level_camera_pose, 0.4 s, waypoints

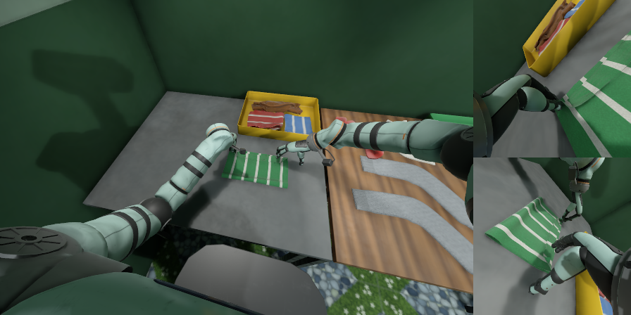R 195 566 391, -5 100 2, -94 -6 35, 79, tips 14 -7 104, 17 86 105, 4 83 105. L -32 583 461, 0 100 0, -22 0 -98, 0, tips 13 -37 105, 17 -44 106, 3 -38 105. Base. Head 14 49. Camera 1382, -2 81 58, 100 3 0
R549641348495600502406494535079t500500500i500500500m500500500 L492646365500600500478500402000t500500500i500500500m500500500 B500500500 E500500

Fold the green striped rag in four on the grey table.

R548640348496600502410495542049t499516501i500483501m500484500 Lt501480492i500516493m501506496 E499500
